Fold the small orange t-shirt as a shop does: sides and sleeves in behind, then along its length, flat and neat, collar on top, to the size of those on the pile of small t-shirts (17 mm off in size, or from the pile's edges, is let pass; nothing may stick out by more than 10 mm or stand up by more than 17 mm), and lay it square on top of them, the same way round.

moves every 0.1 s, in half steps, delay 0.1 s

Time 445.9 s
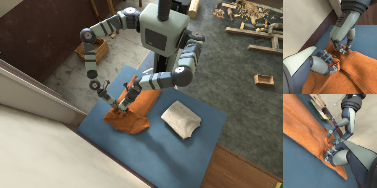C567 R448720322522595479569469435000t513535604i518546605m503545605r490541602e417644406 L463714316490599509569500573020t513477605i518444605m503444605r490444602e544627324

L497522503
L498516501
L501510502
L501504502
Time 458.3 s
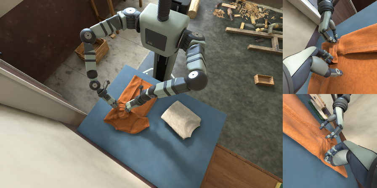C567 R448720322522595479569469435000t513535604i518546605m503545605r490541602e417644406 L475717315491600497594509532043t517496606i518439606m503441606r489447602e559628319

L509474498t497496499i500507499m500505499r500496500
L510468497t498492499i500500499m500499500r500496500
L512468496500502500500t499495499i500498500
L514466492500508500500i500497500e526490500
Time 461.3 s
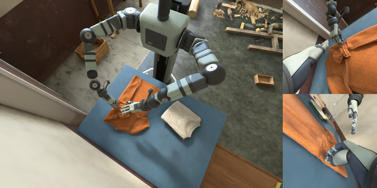C567 R448720322522595479569469435000t513535604i518546605m503545605r490540602e417644406 L484698306491600500599509507024t552415563i522381583m504376591r486381585e574619321

L497502503500494503500t496498500r500498498
L492510506498482507500
L486522508496472508500
L482528512495468509500
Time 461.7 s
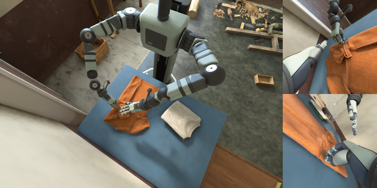C567 R448720322522595479569469435000t513535604i518546605m503545605r490540602e417644406 L483699306488599498598512515025t547413563i523380582m504371586r485378582e574620321

L477532513495468509500t501500500
L474536513495468509500
L474540513495468509500
L476540514496468511500
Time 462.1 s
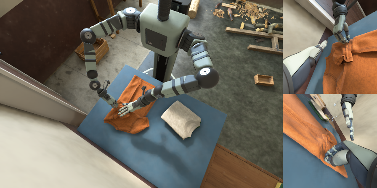C567 R448720322522595479569469435000t513535604i518546605m503545605r490540602e417644406 L478706308483598491591519537025t548413563i523380582m504371586r485378582e569623320

L477540513496468511500t499499500e454540494
L479540512495468509500
L482538509495468509500
L486534508495468509500
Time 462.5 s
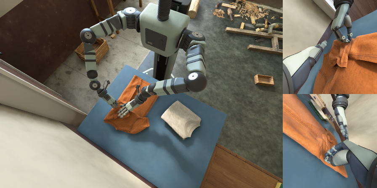C567 R448720322522595479569469435000t513535604i518546605m503545605r490540602e417644406 L473715310479597484579526556025t547413562i523380582m504371586r485378582e559630319

L492530506496474508500
L498528504
L501528502498496501500
L501530502
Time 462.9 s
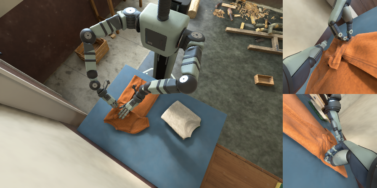C567 R448720322522595479569469435000t513535604i518546605m503545605r490540602e417644406 L471721311478595479569531566025t547413562i523380582m504371586r485378582e551637319

L500530503
L501528502
L501524502
L501522502
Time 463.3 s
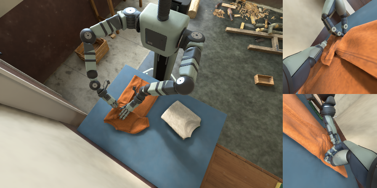C567 R448720322522595479569469435000t513535604i518546605m503545605r490540602e417644406 L471728311478595479569531566025t547413562i523380582m504371586r485378582e549641320

L500516500
L501512502
hold
hold
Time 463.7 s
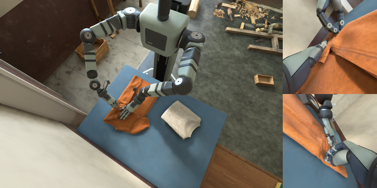C567 R448720322522595479569469435000t513535604i518546605m503545605r490540602e417644406 L471731311478595479569531566025t547413562i523380582m504371586r485378582e548643320

hold
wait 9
L503488500
L504474502e513490497
L504464502e517486496
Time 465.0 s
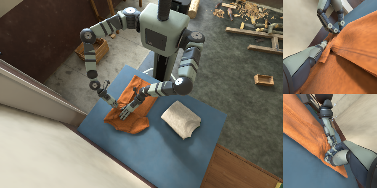C567 R448720322522595479569469435000t513535604i518546605m503545605r490540602e417644406 L471730311478595478569531566025t547413562i523380582m504371586r485378582e548643320

L505462503
L505466503
L507474505
L512486511
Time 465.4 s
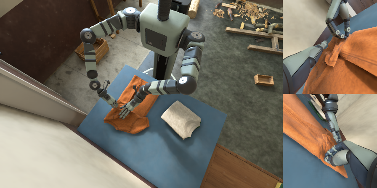C567 R448720322522595479569469435000t513535604i518546605m503545605r490540602e417644406 L472723312478595478569531566025t547413562i523380582m504371586r485378582e551639319

L519494518
L527498527
L531500529
L527500527
